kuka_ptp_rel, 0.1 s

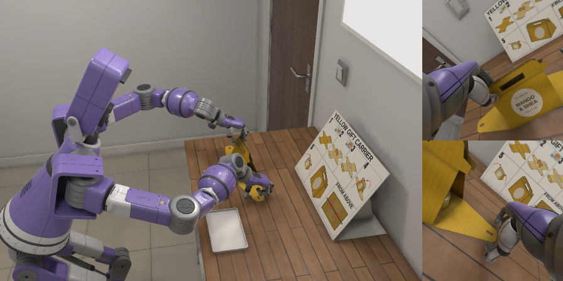R joints 104 27 -74 77 43 -68 52, 686 -104 10, 3 0 -100, 100 -1 3, 35, tips 15 13 111, 15 82 112, 6 44 74, -10 41 66. L joints 123 37 -88 88 51 -64 60, 688 133 117, 17 0 -99, -99 1 -17, 11, tips 16 -37 123, 21 -63 125, 4 -63 125, -13 -63 121. Torso joints 334. Base. Camera 222 -1256 1065, 20 82 -54, 96 -27 -4

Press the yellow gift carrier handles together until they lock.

R: PTP_REL {A1 -0.35, A2 -0.18, A3 -0.06, A4 -0.42, A5 -0.29, A6 0.45, A7 -0.01}
R: GRIP(35.2)
L: PTP_REL {A1 -0.17, A2 0.12, A3 -0.04, A4 0.40, A5 -0.28, A6 -0.06, A7 0.34}
L: GRIP(0.0)
